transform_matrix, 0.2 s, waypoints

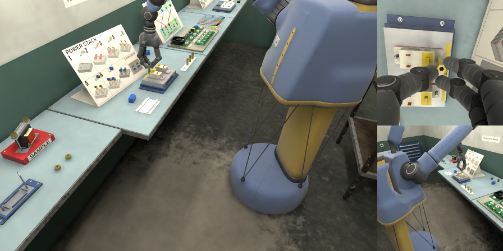R 805 -138 937, 7 -1 -100, 90 -42 7, 0, tips 0 -13 176, 15 14 178, -15 4 175. Base. Camera 752 1184 1579, -10 -77 -63, -99 11 3
matrix: 0.420 0.905 0.070 0.805 0.907 -0.421 -0.008 -0.138 0.023 0.067 -0.998 0.937; gripper: 0.000; thumb: 0.000 -0.013 0.176; index: 0.015 0.014 0.178; middle: -0.015 0.004 0.175
base: 0.000 0.000 0.000

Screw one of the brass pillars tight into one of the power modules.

matrix: 0.420 0.905 0.071 0.805 0.907 -0.421 -0.008 -0.138 0.023 0.067 -0.997 0.932; thumb: 0.000 -0.006 0.173; index: 0.015 0.003 0.174
